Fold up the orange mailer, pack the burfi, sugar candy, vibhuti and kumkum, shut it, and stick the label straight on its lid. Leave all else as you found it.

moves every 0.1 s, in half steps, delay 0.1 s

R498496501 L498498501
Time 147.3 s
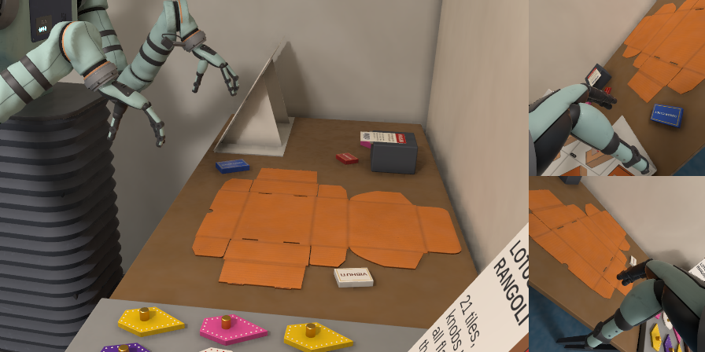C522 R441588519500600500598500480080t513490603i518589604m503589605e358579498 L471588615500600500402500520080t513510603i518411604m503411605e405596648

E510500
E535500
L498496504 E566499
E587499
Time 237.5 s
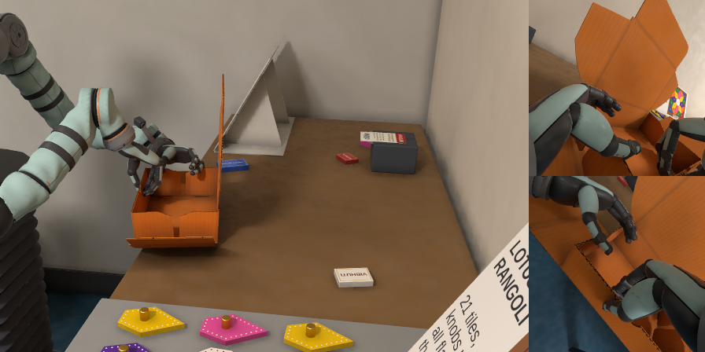C522 R440622535490599498597510520000t514532604i518541605m504540604e384607475 L456616551499513401401510503051t514492604i518428606m503428605e372618634

Rt500499500i500501500m500501500
Ri500501500m500501500
R498490498t500499500i500502500m500502500 Lm500501500
R496454499t500498500i500502500m500502500e527470490 Lt496502499
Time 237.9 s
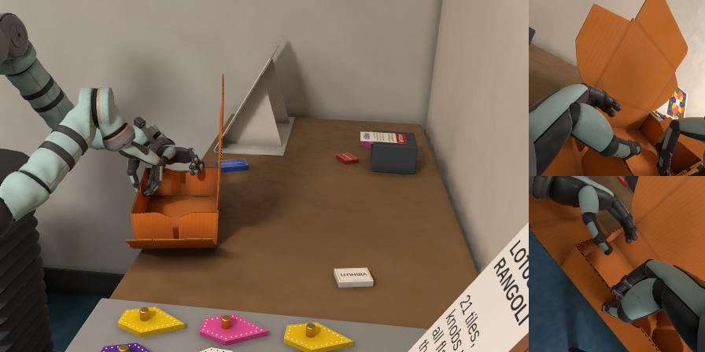C522 R440622535490599498597510520001t514529604i517544605m504542604e384607475 L456616551499513401401511503052t514493605i518428606m503428605e371619634

R491416493t500498499i500502499m500503499e541454488
R485414468500498498500t500492500i500510500m500510501 Lt495502499
R479428440499494496500t499498500i500505500m500506501
R480444432497482492500t499494500i500509500m500510501
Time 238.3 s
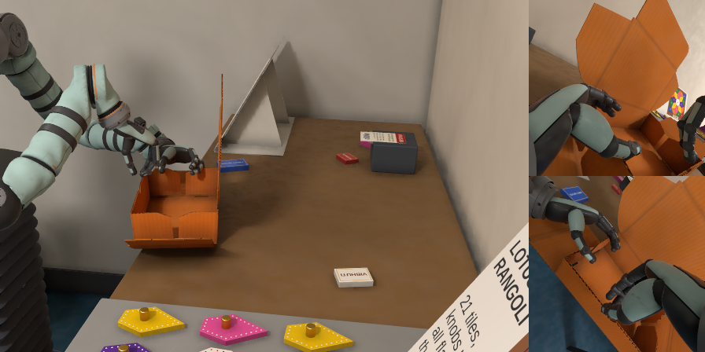C522 R438608532491600498597509521007t514526604i517547605m504546604e389601472 L456616551499513401401511503052t513493604i518428606m504429605e371619634

R485460437494472487500t499497500i500504500m500505500
R491472439493468483500t500492500i500509500m500509500 Lm499500500
R497480436493468483500t500497500i500504500m500504500e467516454
R503486433493468483500t500493500i500507500m500508500e462520459 Lm499499500
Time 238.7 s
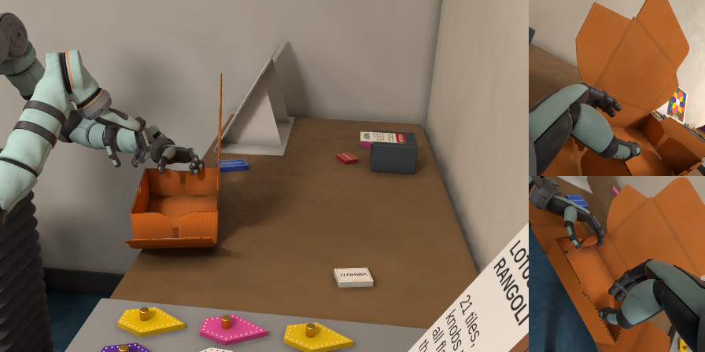C522 R436599518502600494592501538022t513521604i518556605m504556605e386600460 L456616551499513401401511503052t513494604i518428606m504429605e371619634

R508492432492468483500t500497500i500503500m500503500e458518460
R512498432493470483500t500494500i500506500m500506500e456516462 Lt495501500
R513500434493468483500t500498500i500503500m500503500e454518464
R515502433493468481500t500497500i500504500m500504500e457516470
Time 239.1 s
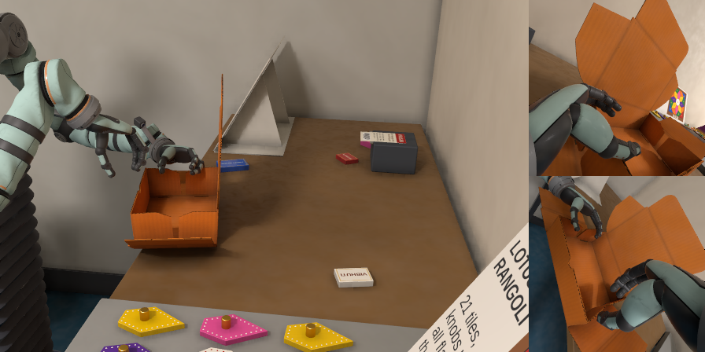C522 R438598503517598492580491559034t513515604i518562605m504562605e377604451 L456616551499513401401511503053t513494604i518428606m503428605e371619634

R515502433493468481500e460512473
R515502433493468481500e466510477
R517500433493468481500i500501500m500501500e471506480
R519500435493468483500i500501500e477502483
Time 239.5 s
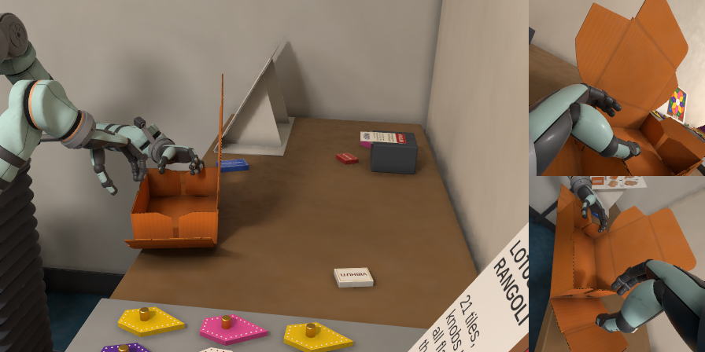C522 R442598488533594493561484578040t513513604i518566605m504566605e368607444 L456616551499513401401511503052t512493605i518428606m503428605e372619634

R519502435492468483500t500499500i500501500m500501500e484498486 Lt496502500
R519504437491468481500e490498489
R523506438493468481500t500499500i500501500m500501500e497498492
R526510440493468481500e506494497
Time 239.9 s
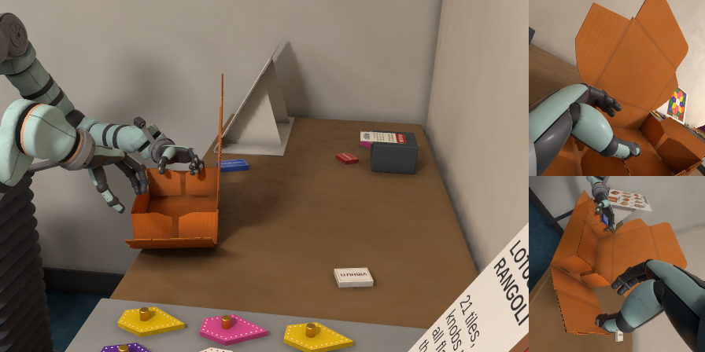C522 R447599474546589499538482591042t513512604i518567605m504567605e364607441 L456616551499513401401511503053t512494605i518428606m503428605e371619634

R528514443493470481500t500499500i500501500m500501500 Lt497501499
R531518445493470481500
R531522449492468483500t500498500i500501500m500501500
R534534455492472483500 Lm500501499
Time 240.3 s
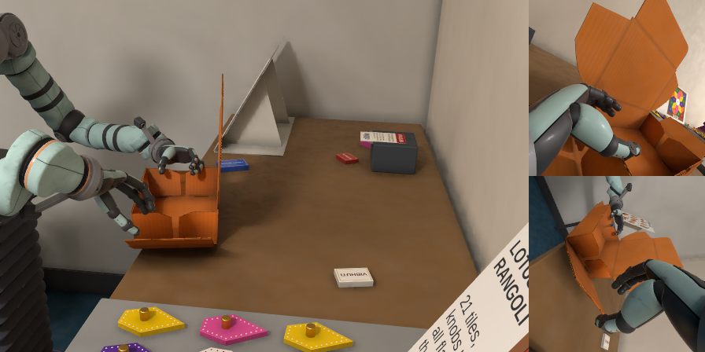C522 R454602461558581508512482598044t513511604i518568605m504568605e366605440 L456616551499513401401511503052t512493605i518428606m503428605e371619634

R536550467494478485500i500502500m500501500
R532572485497488492500
R526582500498496498500i500501500 Lm499500500
R515554504
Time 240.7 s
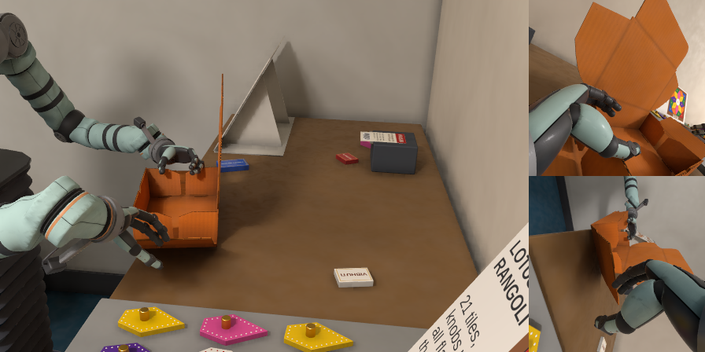C522 R462614454563576516493485599046t513510604i518569605m504569605e372603443 L456616551499513401401511503052t512493604i518428606m504429604e371619634

R503518504
Lm499500501
hold
R499494504 Lm499500501
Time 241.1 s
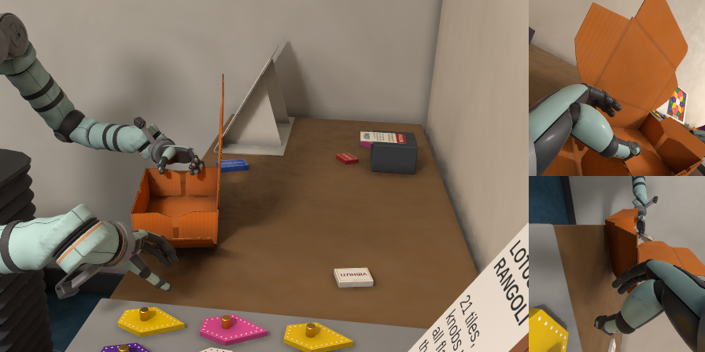C522 R464621454563576516493485599046t513510604i518569605m504569605e373604445 L456616551499513401401511503052t513493604i518428606m504428605e371619634

R494486515504502501500
R490476528511502505500e497510510
R491468534513500506500
R495468535511498508500
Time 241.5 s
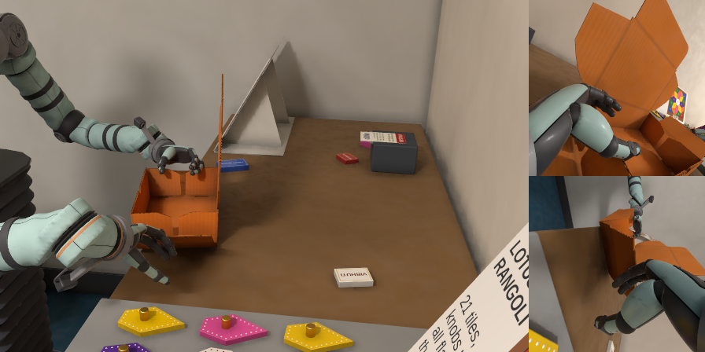C522 R463619457562576518494482598046t513510604i518569605m503569605e372606446 L456616551499513401401511503052t513493604i518428606m503428606e371619634

R499470535510496513500
R499470536512496514500m500501500
R498474541516496516500
R499478547523494519500m500501501
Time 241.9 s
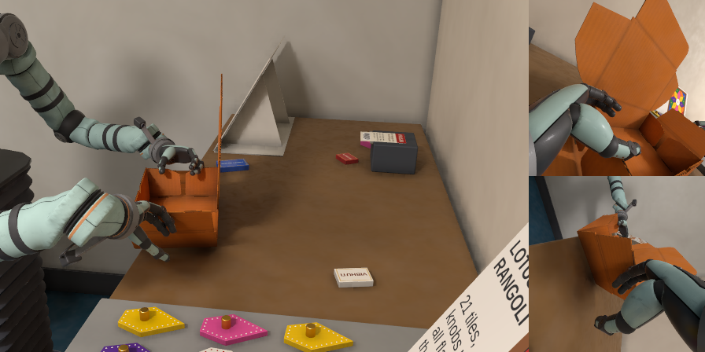C522 R462613465555579526494473596046t513510604i518569605m504569605e375604446 L456616551499513401401511503052t513493604i518428606m503428606e371619634

R499480551525492521500m500501501 Lm500500499
R499478553525492519500
R497482561523490517500m500501500
R496486569521490517500
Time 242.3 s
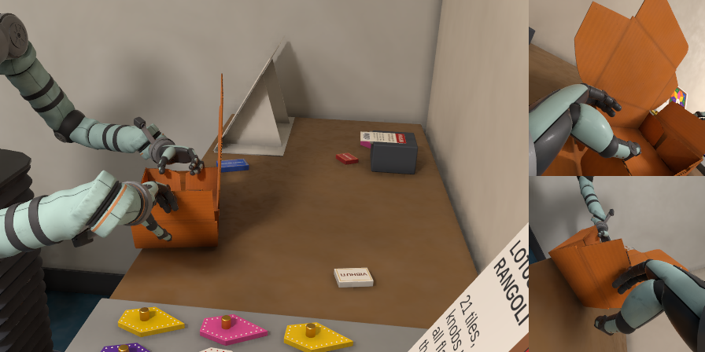C522 R462609476541580543495455589047t513510604i518569605m504570606e379602449 L456616551499513401401511503052t513493604i518428606m504428605e371619634

R496496573520494513500 Lm499500500
R494508574519496507500
R494520572504498501500
R495528563486500500500m500499500e499518538
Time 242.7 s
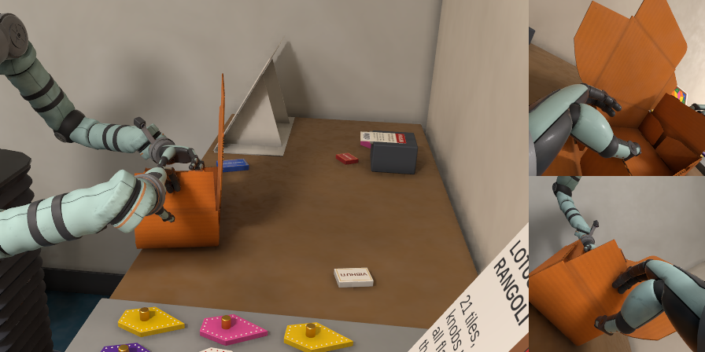C522 R461608492531576557495442581047t513510604i518569605m504570606e381604455 L456616551499513401401511503052t513493604i518428606m504428605e371619634

R496524543472498502500
R497516523466496505500i501503501 Lm499500501
R500512512465496507500
R499512510463496507500
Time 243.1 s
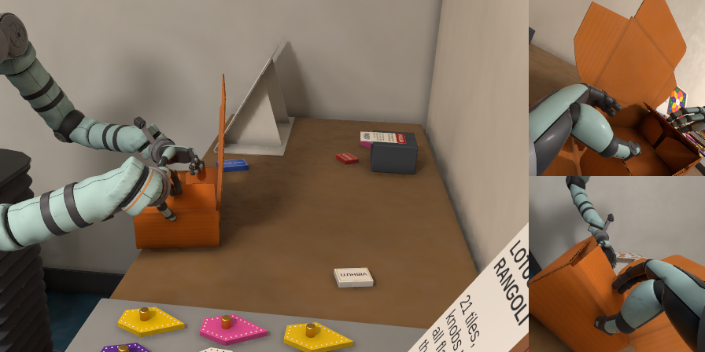C522 R460614502528585543495456590046t513510604i517569605m504569606e382605460 L456616551499513401401511503052t513493604i518428606m503428605e371619634

R499522508462498503500
R499532504464498499500 L498500500
R498536498469500498500
R499536494478500499500
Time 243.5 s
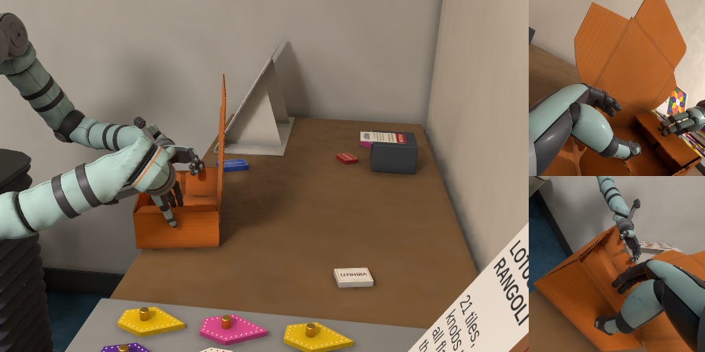C522 R460620502525595519494482598047t513510604i518571606m504569606e385601459 L456616551499513401401511503052t513493604i518428606m503428606e371619634

R499524494488500500500
Ri500498499
Lm500501499
Ri500497499
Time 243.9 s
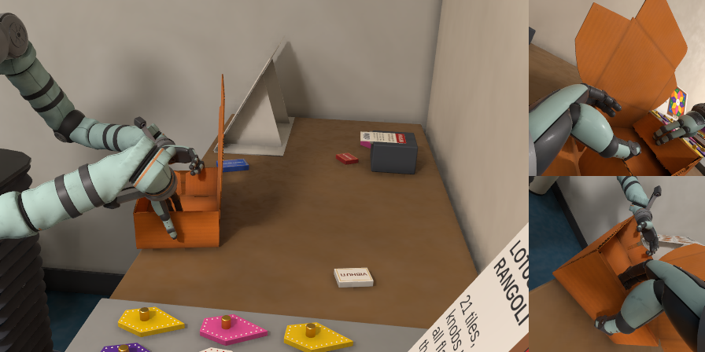C522 R460625501525596509494493600048t513510604i518571606m504569606e385602460 L456616551499513401401511503052t513493604i518428606m503428606e371619634

Rt500503500i500499500
R500500498t500505501
R500504498 Lm500499500
R500506498t500504500i500499500
R500506498500498500500t500504500
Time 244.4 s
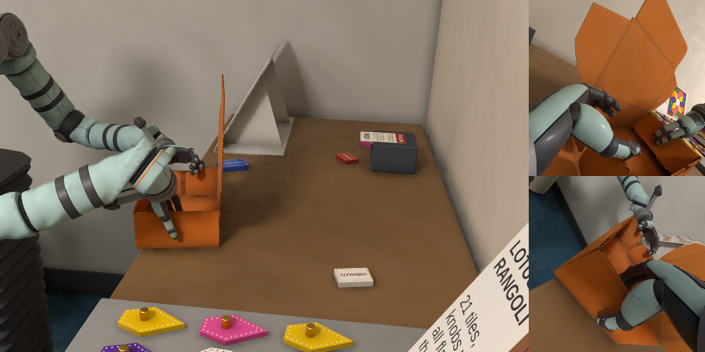C522 R460625501526596509494493600044t513514605i518571605m504570605e385602460 L456616551499513401401511503052t513493604i518428606m503429605e371619634

R502506498t500504500
R502504498t500504500 L498500498500500498500
R500504498t500504500 Lm500499501
R500506498t500504500
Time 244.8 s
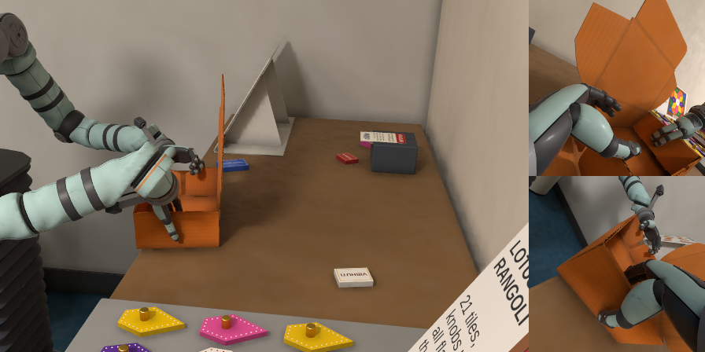C522 R461627501525596509493492599039t513518605i518571605m504570605e385602460 L456616551498513401401511503052t513493604i518428606m504428605e371619634

R502506498t500504500 Lt496502500
R502504498t500504500
R500504498498498500500t500504500
R499504496t500504500
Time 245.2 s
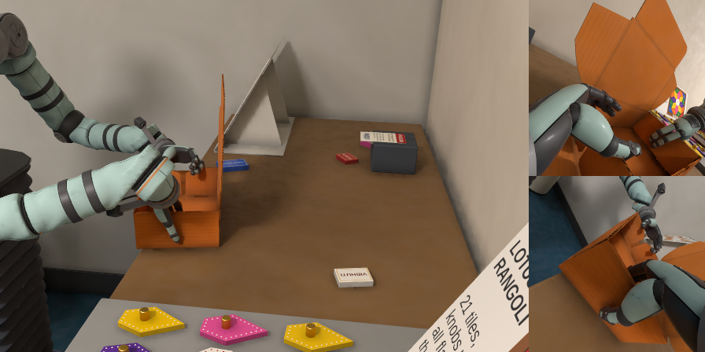C522 R461628501525596509493493599035t513523605i518571605m504570605e385602461 L456616551499513401401511503053t513494605i518428606m504427606e371619634

R499504496500500500500t500506498i500494500m500497499
R500500498502500502500t502520492i499483498m500491498
R500500498t504531484i499474495m500486497 Lm499500499
R500498498502500502500t505533482i499475494m500488497
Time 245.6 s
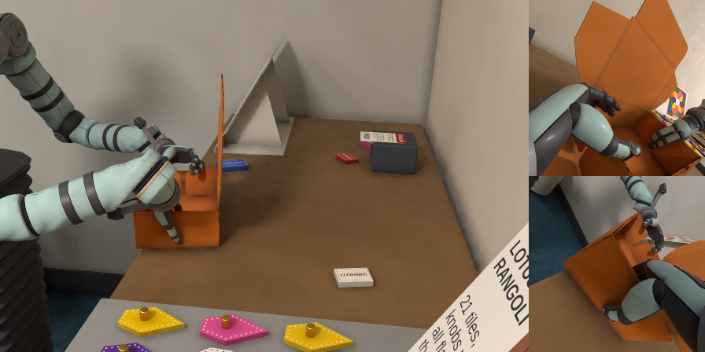C522 R461629500524597510492492599023t513529603i518565605m504565604e385602461 L456616551499513401401511503053t513494605i518428606m504427606e371619634

R500496500501500504500t504531483i499476493m500489497
R500496500501500504500m500488497 Lt496500499
R498496500t505531482i500477492m500489497
R498496500502500502500t505529483i501479493m501490498 Lm500501500
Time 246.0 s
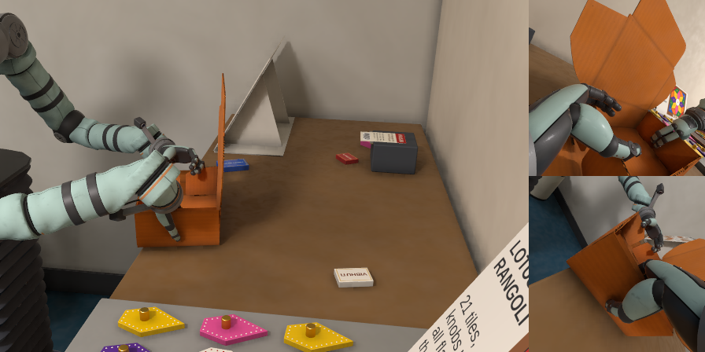C522 R462629500522597511492491599007t513537601i516556603m503557603e386601461 L456616551499513401401511503053t512494605i518428606m503427605e371619634

R498496498t504523486i500482493m501491498
R498498498500500502500t504524486i499481493
R498498500500500502500i499479492m500489496 Lt497500500
Rt504525485
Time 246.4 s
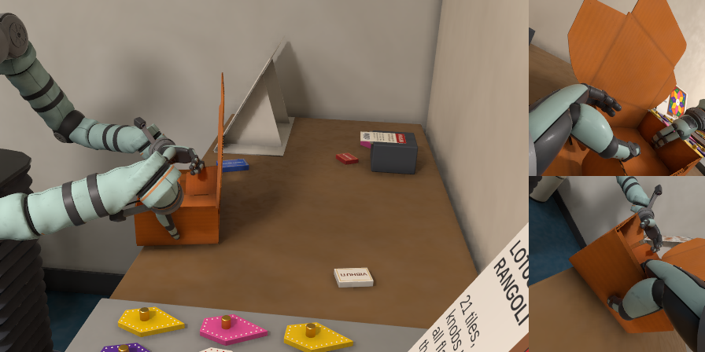C522 R461629499521597512492490599003t513540601i516555604m504556604e387601461 L456616551499513401401511503053t512494604i518428606m504428605e371619634

hold
Lm499500501
R498498500498500500500 Lt498500500
R498500500490500501500
R498502500484500502500
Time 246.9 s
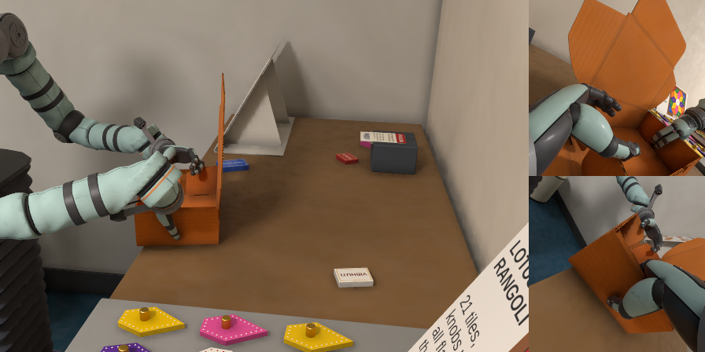C522 R461630499520597511492491599003t513540601i517555604m504556604e387600461 L456616551499513401401511503053t512493604i518428606m503427606e371619634

R500504502480500503500i500479491m500488495 Lm500501500
R500508502478500503500
R498510500478500503500
R498514500478500503500
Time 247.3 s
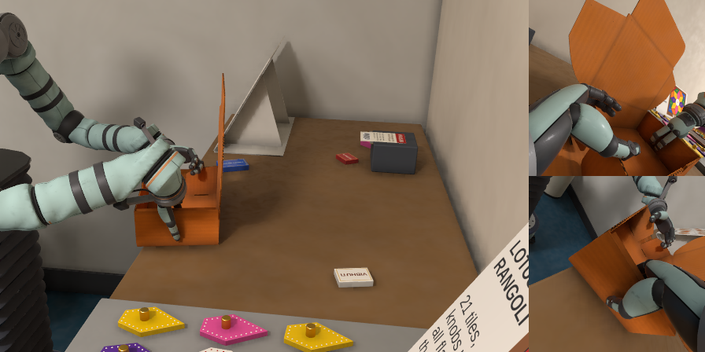C522 R462630500518598496492505600003t514539602i520554604m503555603e389598462 L455616551499513401401511503052t512493605i518428606m503428606e371619634

R498518498478500503500
R497520496479502505500t504529480i496481492m501492498 Lm500501500
Lm500501499
R499520494494500503500 Lt498502500
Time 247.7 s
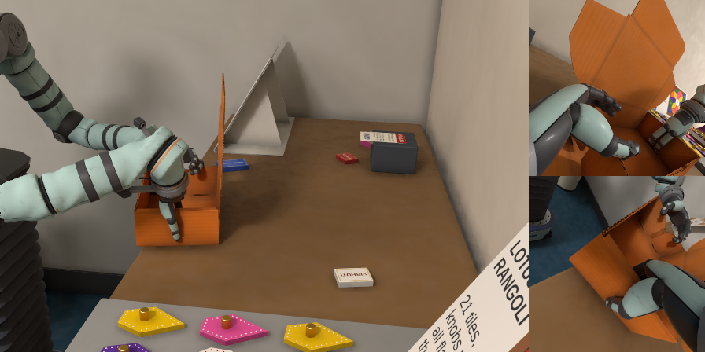C522 R462630500516597482493519598003t514538602i518554603m504554602e391596463 L455616551499513401401511503051t512493605i518428606m504428606e371619633

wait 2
Lt499502499
hold
L500498498
L500488498
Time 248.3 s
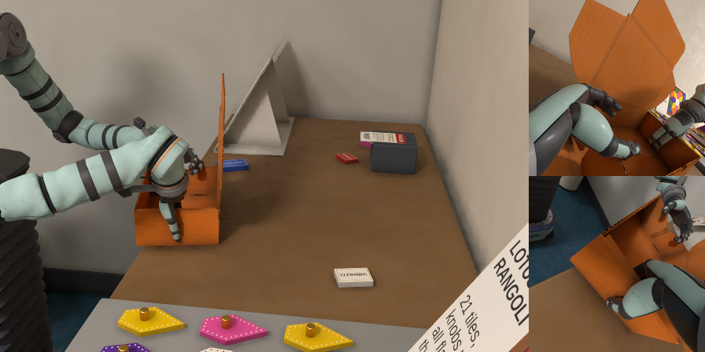C522 R461630500516597482492519598003t513538602i517554603m504554603e392595464 L455616551499513401401511503052t513493604i518428606m504429605e371619633

L500478500502498500500t498503500i500499500
L501476520513494494500t500501500m500499500
L500478542526492486500
L499482551532490483500
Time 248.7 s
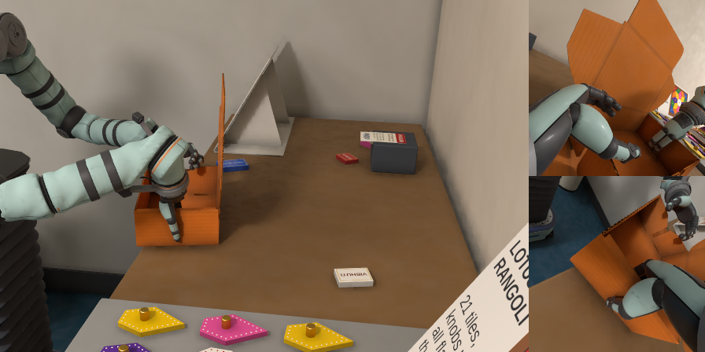C522 R461630500516597482492519598003t513538602i517554603m504554603e392595464 L455613553501518402401513501054t511495604i518428606m504428605e373616639

L501484550532490483500t501499501i500499500m500499501
L503482548532488485500
L501484548532488485500t501500500m500499500
L497486547532488485500
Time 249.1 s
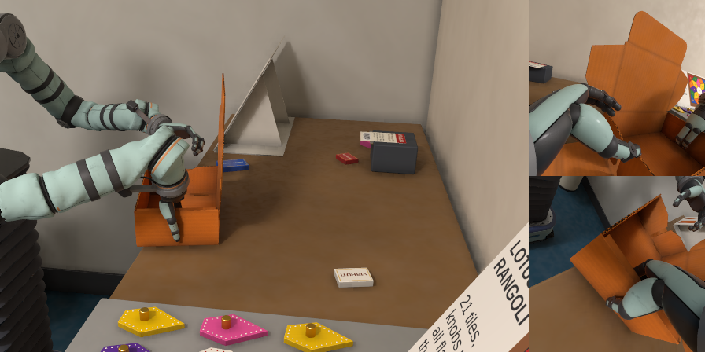C522 R461630500516597482492519598003t513538602i517554603m504554603e392595464 L456610565512540409403525498055t512495605i518427606m503427605e369612646

L494486545534488485500t500501500i500499500m500499500
L483492539534490483500
L468502531532490483500t500501500i500499500m500499500
L458508516532488485500
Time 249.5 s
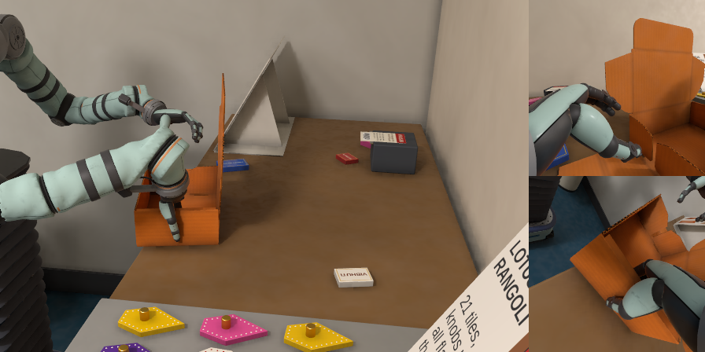C522 R461630500516597482492519598003t513538602i517554603m504554603e392595464 L454609576526559424407538498056t513495605i518426606m503426605e363612649

L452512505532488485500t500501500i500499500m500499500
L449514499532490485500
L449516497532490485500t500501500i500499500m500499500
L449516495534488485500
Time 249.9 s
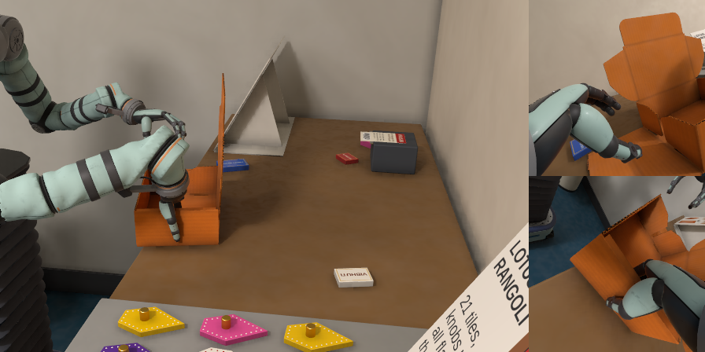C522 R461630500516597482492519598003t513538602i517554603m504554603e392595464 L444612580540572443413549500058t513496605i518426606m503425605e350617645

L451518497534488485500t500501500i500499500m500499500
L460526502532490485500
L472534504532490485500i500499500m500499500
L489540506532488485500
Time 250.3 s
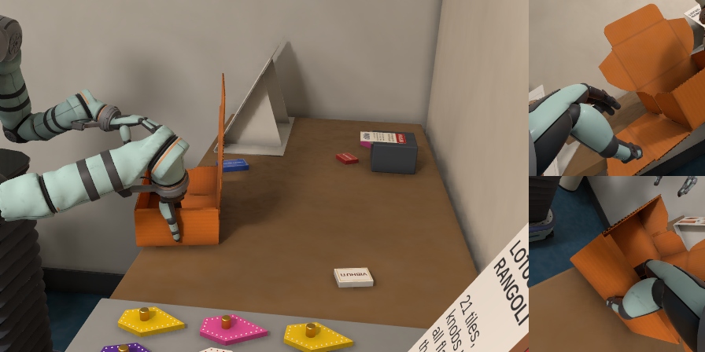C522 R461630500516597482492519598003t513538602i517554603m504554603e392595464 L434617581553578466419558506060t513497605i518425606m503424605e335621637

L503546510530490486500t500501500i500498500m500498500
L517562522521494491500m500499500
L524572529510496497500t500501500
L517548520504498499500
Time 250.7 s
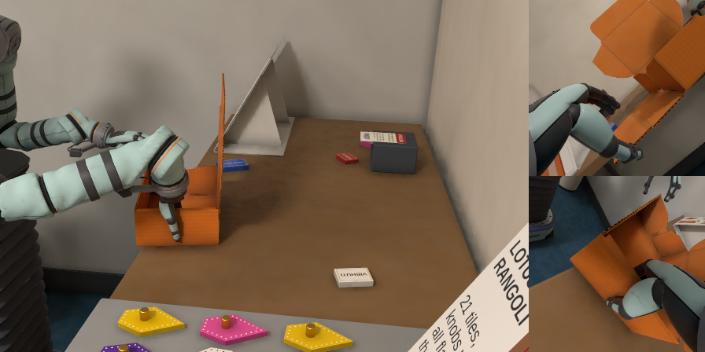C522 R461630500516597482492519598003t513538602i517554603m504554603e392595464 L434628584563577486424564513062t512498605i518423606m503423605e327623630

L505516507502500500500
L502500500
hold
hold
hold
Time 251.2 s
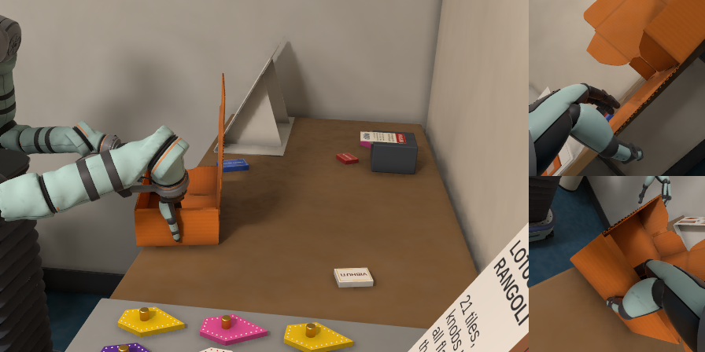C522 R461630500516597482492519598003t513538602i517554603m504554603e392595464 L436634587563577488425564514063t512498605i518423606m503423605e327623630

L504498497
hold
hold
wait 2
L502500498e490508475
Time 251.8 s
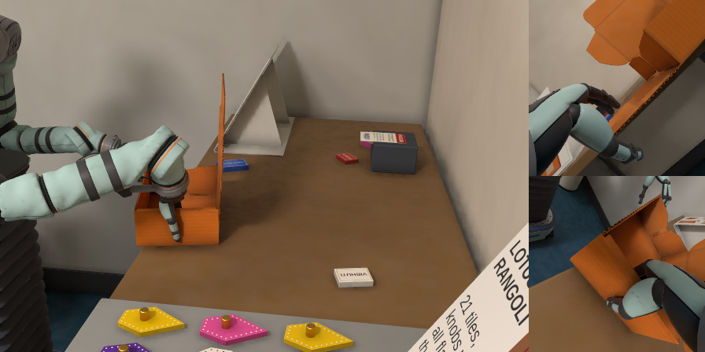C522 R461630500516597482492519598003t513538602i517554603m504554603e392595464 L436634587563577488425564514063t512498605i518423606m503423605e327623630

Le484512456
Le484510458
hold
hold
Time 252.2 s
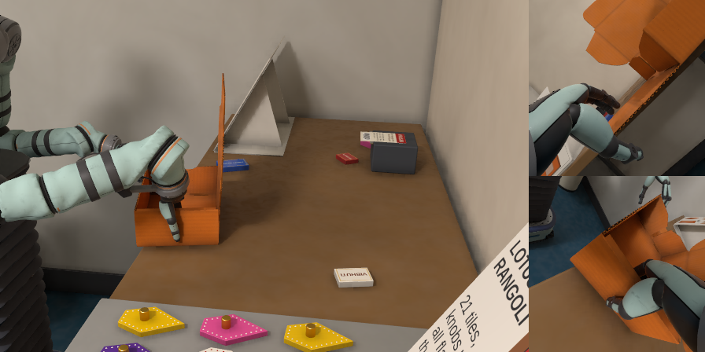C522 R461630500516597482492519598003t513538602i517554603m504554603e392595464 L437634587563577488425564514063t512498605i518423606m503423605e324625623

hold
L540502498
L574500497500502502500t500498500i500501500m500502500
L556468496505514507500t500496500
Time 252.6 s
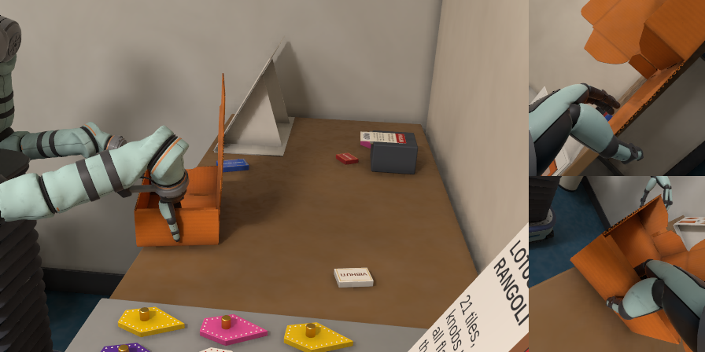C522 R461630500516597482493519598003t513538602i517554603m504554603e392595464 L442635587563577488425564514063t512498605i518423606m503423605e328626622

L521434493512526512500t501485500i499508500m500505500
L506422483516530512500t500501500i500503500
L504424473516530512500i500503500m500505500
L503432465516532512500t499499500i500499500m500501500
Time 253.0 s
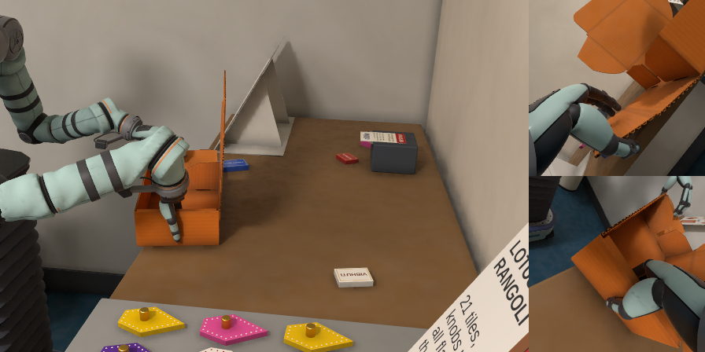C522 R462630500516597482493520598003t513537602i517553603m504554603e392595464 L447622584555582485424556533053t513494605i518428606m503428605e346622638

L502440459518532512500t500484499i500507500m500503500
L504448455520532509500t502468495i499517498m500507498
L505454451519532507500t503459488i499525495m500513497
L505460447519532507500t500508501i500496500m500499501
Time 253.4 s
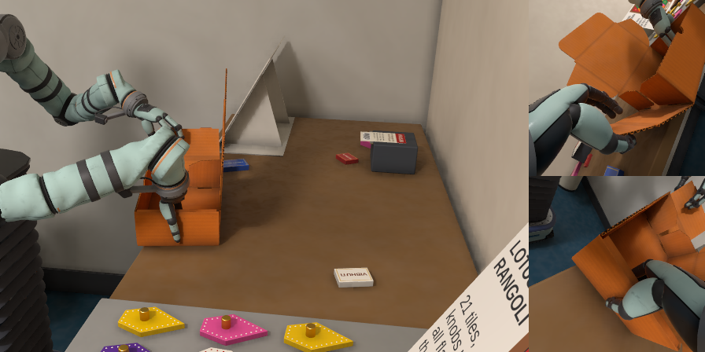C522 R462630500516597482493519598003t513537602i516553603m504554603e392595464 L447611576545588485432545558027t514477603i517439605m503434604e367611648

L502466441519532505500t499524503
L501472439519532503500t499532504
L499478437518532501500t500520499m500497500
L499484434518530501500t501512499e565476462
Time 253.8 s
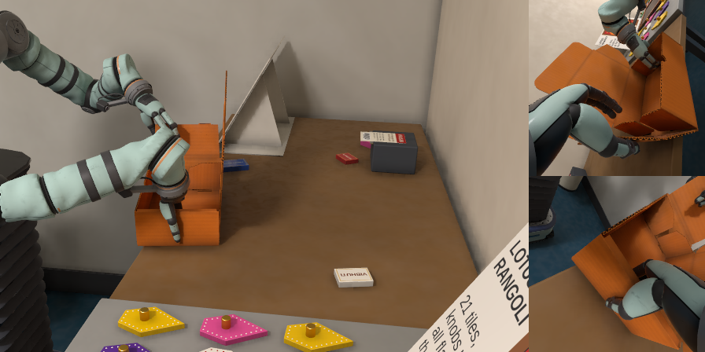C522 R462630500516597482493520598003t513537602i516553603m504554603e392595464 L448604564539591489447532578050t512495605i517432606m503431606e386601647

L497490436516528500500t501505499
L498494460510518499500t501499500
L501496490502504500500t501495500
L501500520494490501500t500493501
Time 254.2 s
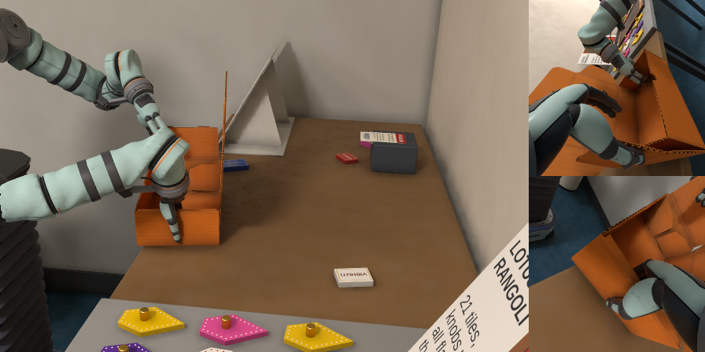C522 R462630500516597482493520598003t513537602i516553603m504554603e392595464 L447603554538592492460524589058t513502604i517431605m503430605e397597640

L500502542488482502500t500492501
L501504550484476502500t500492501
L503510550484474500500t500493500
R497516494498500500500 L503514548486474500500t500494500
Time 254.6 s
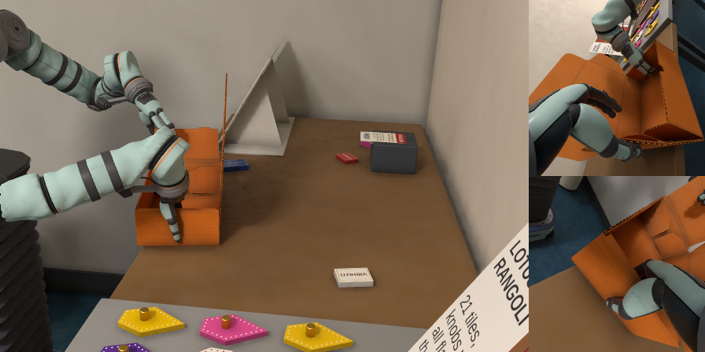C522 R462630500516597482493520598003t513537602i516553603m504554603e392595464 L447604563538592488448532579051t513494605i517431605m503430605e390599645

L501518546486474498500t500495500
L500522542485474496500
L490524540485476496500
L454514529492486499500e423530509
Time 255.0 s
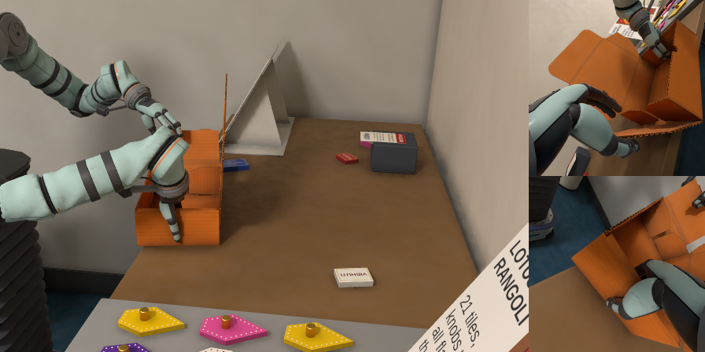C522 R462630500516597482493520598003t513537602i516553603m504554603e392595464 L447608573542589485435541564046t513489605i517431605m503430605e377605650

L423504523t500501500e422510521
L439492539506508497500e441468553
L472486559514520496500t500502500e463424580
L480488570518526495500
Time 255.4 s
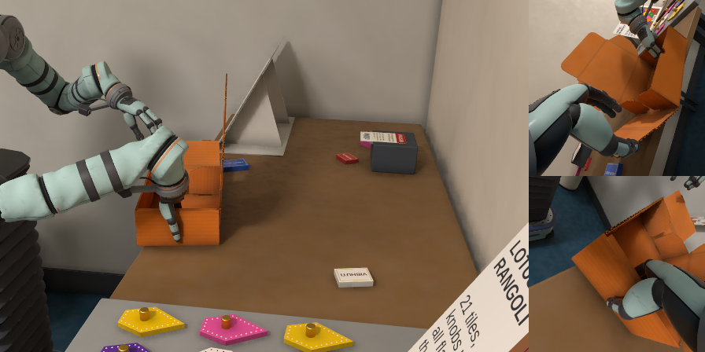C522 R462630500516597482493520598003t513537602i516553603m504554603e392595464 L435609582544589485436542564046t513490605i517431605m503430605e361606656

L474490570520530495500
L476502570521532495500
L489512566519534493500e475368548
L520520556519534493500e520380525
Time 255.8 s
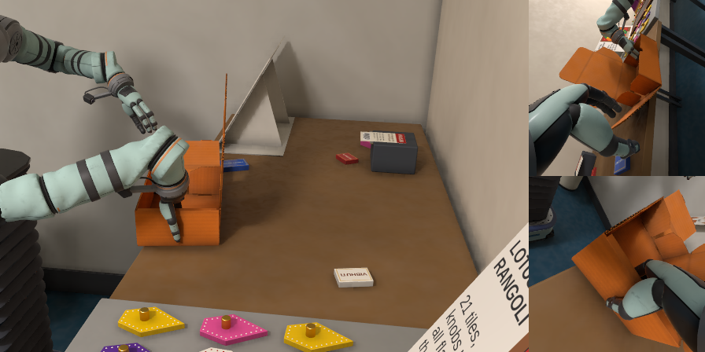C522 R462630500516597481493520598003t513537602i516553603m504554603e392595464 L430608598544589488455534583047t513491605i517431605m503430605e352580674

L551526543521530493500e555418506
L566530527521530493500e565486491
L570532508519530493500
L570536494517530493500
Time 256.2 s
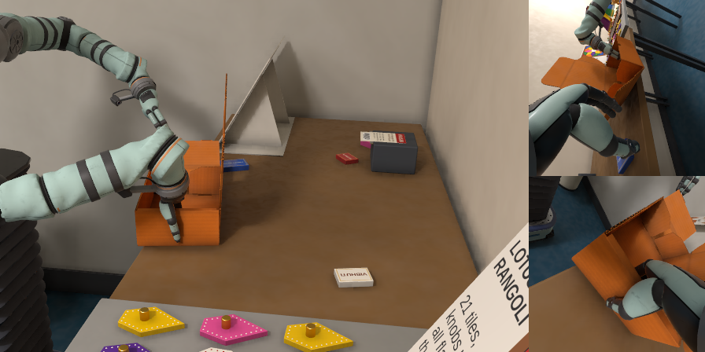C522 R462630500516597481493520598003t513537602i516553603m504554603e392595464 L442615606547588490478523595047t513491605i517431605m503430605e360564676

L565534487518526495500
L539520488
L513504494504504499500
hold
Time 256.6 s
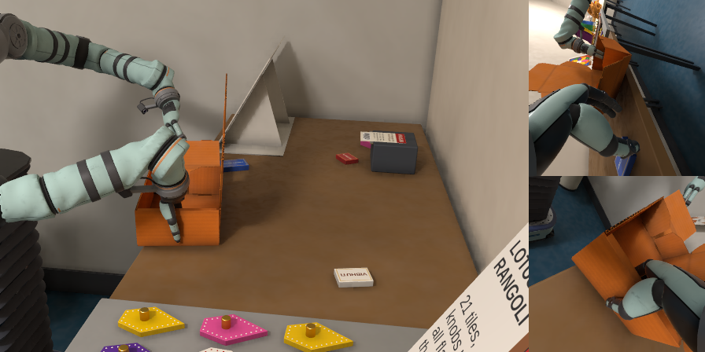C522 R462630500516597482492520598003t513537602i516553603m504554603e392596463 L453621605547588491493514599047t513491605i517431605m503430605e372576670

hold
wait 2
L498498498
hold
hold
